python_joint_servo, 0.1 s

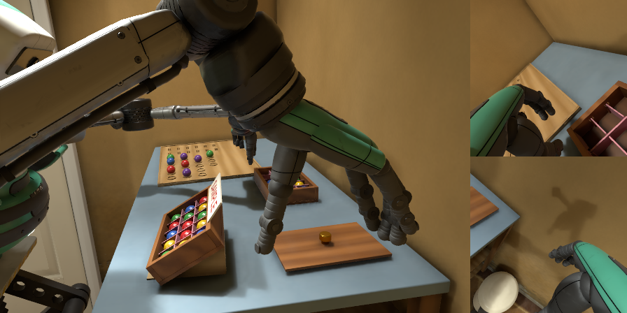R joints 114 82 -75 108 -96 81 -154, 519 -376 216, 0 0 -100, 100 0 0, 96, tips 15 -12 123, 21 106 124, 4 106 125, -13 107 122, -28 104 102. L joints 100 41 -85 81 39 -108 103, 645 335 86, 7 21 -98, -30 -93 -22, 38, tips 15 -20 124, 24 -73 126, 7 -73 126, -10 -41 64, -22 -40 58. Torso joints 170. Base. Camera 379 -637 377, 21 94 -28, 97 -23 -5
right.servo_j([1.995, 1.429, -1.315, 1.878, -1.684, 1.416, -2.691])
right.gripper.move(0.096)
right.move_thumb(0.015, -0.012, 0.123)
right.move_index(0.021, 0.106, 0.124)
right.move_middle(0.004, 0.106, 0.125)
right.move_ring(-0.013, 0.107, 0.122)
right.move_little(-0.028, 0.104, 0.102)
left.servo_j([1.741, 0.709, -1.483, 1.407, 0.680, -1.884, 1.793])
left.gripper.move(0.038)
left.move_thumb(0.015, -0.020, 0.124)
left.move_index(0.024, -0.073, 0.126)
left.move_middle(0.007, -0.073, 0.126)
left.move_ring(-0.010, -0.041, 0.064)
left.move_little(-0.022, -0.040, 0.058)
torso.move(0.170)
base.move(0.000, 0.000, 0.000)

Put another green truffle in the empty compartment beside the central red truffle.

right.servo_j([1.994, 1.429, -1.316, 1.880, -1.686, 1.414, -2.690])
left.servo_j([1.739, 0.930, -1.482, 1.564, 0.674, -1.741, 1.666])
left.move_thumb(0.015, -0.021, 0.124)
left.move_ring(-0.010, -0.041, 0.066)
left.move_little(-0.021, -0.040, 0.058)
torso.move(0.171)
